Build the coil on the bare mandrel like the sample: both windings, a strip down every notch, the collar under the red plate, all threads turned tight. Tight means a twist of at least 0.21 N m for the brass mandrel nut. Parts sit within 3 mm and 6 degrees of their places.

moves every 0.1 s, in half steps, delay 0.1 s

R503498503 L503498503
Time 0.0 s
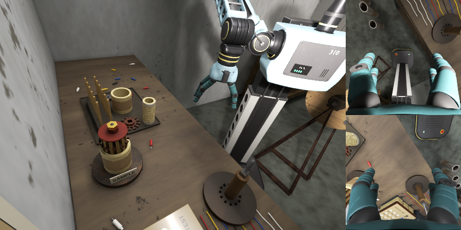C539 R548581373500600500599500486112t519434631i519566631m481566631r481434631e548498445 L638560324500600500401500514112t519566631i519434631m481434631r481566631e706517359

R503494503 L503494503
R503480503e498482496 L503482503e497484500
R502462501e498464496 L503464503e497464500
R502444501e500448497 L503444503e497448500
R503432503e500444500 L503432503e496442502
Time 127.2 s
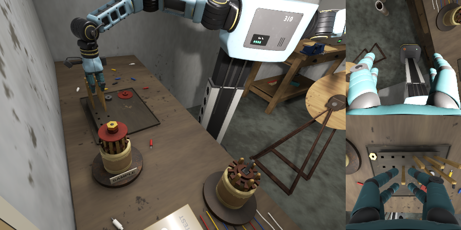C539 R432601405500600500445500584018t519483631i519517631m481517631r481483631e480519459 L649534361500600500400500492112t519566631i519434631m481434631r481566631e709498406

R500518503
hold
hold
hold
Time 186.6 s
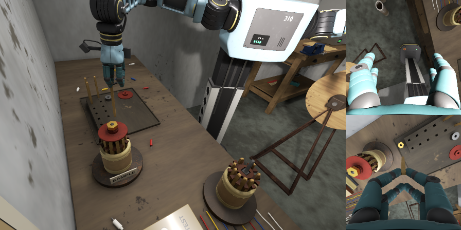C539 R463577376499600501491499600004t519490630i519511631m481507630r481496630e479515453 L649534361500600500400500492112t519566631i519434631m481434631r481566631e709498406

R599474395498534499500
R600472399497534500500
R605472403499534502500
R609472407500534500500
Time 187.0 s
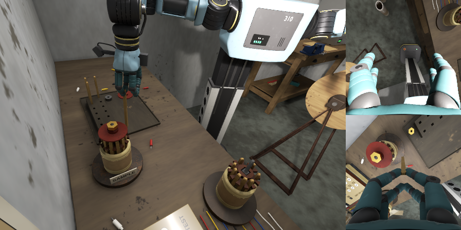C539 R479573359500600500511500599004t519490630i519511631m481507630r481496630e477521437 L649534361500600500400500492112t519566631i519434631m481434631r481566631e709498406

R614472411500534500500
R616472415498534499500
R620472419498534499500e542528391
R622472423498534499500e549518394
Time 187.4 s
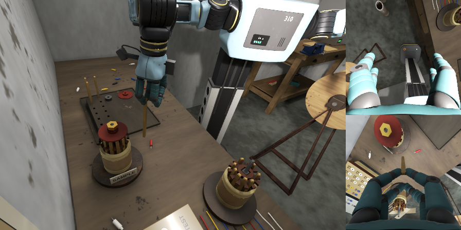C539 R497568344500600501529499596004t519490630i519511631m481507630r481496630e481527419 L649534361500600500400500492112t519566631i519434631m481434631r481566631e709497406

R627472430499534502500
R628472434499532502500
R631474436499532502500
R633474441498532499500e577486408
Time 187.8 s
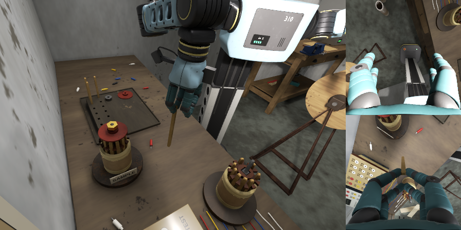C539 R518564332499600501547500588004t519490630i519511631m481507630r481496630e490530402 L649534361500600500400500492112t519566631i519434631m481434631r481566631e709498406

R633474443498534499500e582474415
R634474446498534499500e585466423
R634474446497538500500e597470425
R634474446497540500500e610472428
